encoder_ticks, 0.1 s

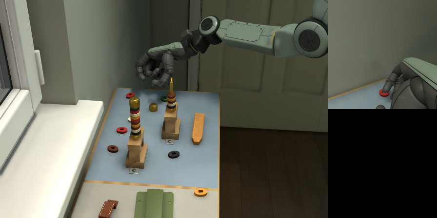R joints 17 8 74 45 -49 -7, 649 -2 62, 17 63 -76, 96 -28 -2, 17, tips 22 31 129, 23 82 130, 8 52 89, -13 48 79. Torso joints 772. Camera 33 1152 813, 37 -76 -54, -90 -43 0
2243,2141,2888,2562,1496,1968,17,22,31,129,23,82,130,8,52,89,-13,48,79,772

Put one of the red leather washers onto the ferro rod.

2214,2188,2810,2459,1590,2043,17,22,30,129,23,82,130,8,52,89,-13,49,79,772
